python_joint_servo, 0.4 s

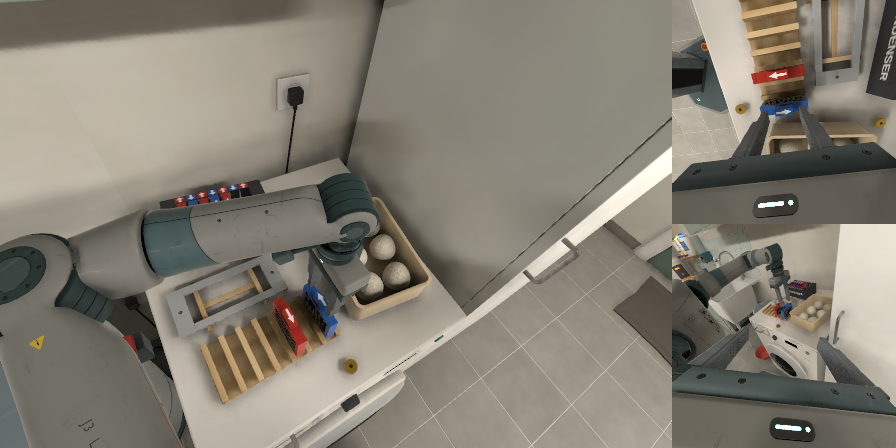R joints 15 65 36 129 -46 86 4, 362 -315 341, 23 87 -43, 85 -40 -34, 128. L joints 91 44 -82 121 95 -97 17, 511 190 118, 0 0 -100, 87 49 0, 56. Torso joints 661. Base. Camera 241 261 701, 59 -14 -79, -4 -99 14
right.servo_j([0.265, 1.133, 0.629, 2.248, -0.798, 1.503, 0.062])
right.gripper.move(0.128)
left.servo_j([1.581, 0.760, -1.431, 2.107, 1.650, -1.689, 0.298])
left.gripper.move(0.056)
torso.move(0.661)
base.move(0.000, 0.000, 0.000)

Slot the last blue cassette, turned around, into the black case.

right.servo_j([0.264, 1.131, 0.629, 2.249, -0.799, 1.504, 0.062])
left.servo_j([1.548, 0.765, -1.465, 2.115, 1.602, -1.651, 0.296])
base.move(0.000, 0.000, -0.001)
